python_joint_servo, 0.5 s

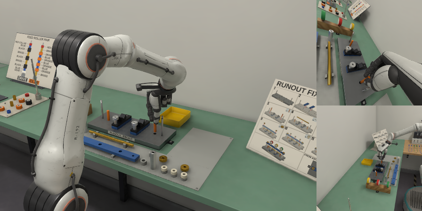R joints 5 14 102 30 52 -90, 657 71 75, 3 3 -100, 71 70 4, 0, tips 21 57 177, 34 78 178, 9 78 178, -14 60 81, -31 59 73. Torso joints 373. Base. Camera -307 -487 651, 79 45 -42, 49 -87 0
arm.servo_j([0.090, 0.242, 1.782, 0.519, 0.912, -1.574])
arm.gripper.move(0.000)
arm.move_thumb(0.021, 0.057, 0.177)
arm.move_index(0.034, 0.078, 0.178)
arm.move_middle(0.009, 0.078, 0.178)
arm.move_ring(-0.014, 0.060, 0.081)
arm.move_little(-0.031, 0.059, 0.073)
torso.move(0.373)
base.move(0.000, 0.000, 0.000)

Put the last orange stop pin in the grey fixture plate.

arm.servo_j([0.093, 0.259, 1.785, 0.535, 0.909, -1.588])
arm.move_thumb(0.022, 0.064, 0.175)
arm.move_index(0.033, 0.074, 0.177)
arm.move_middle(0.009, 0.075, 0.177)
arm.move_little(-0.030, 0.059, 0.074)
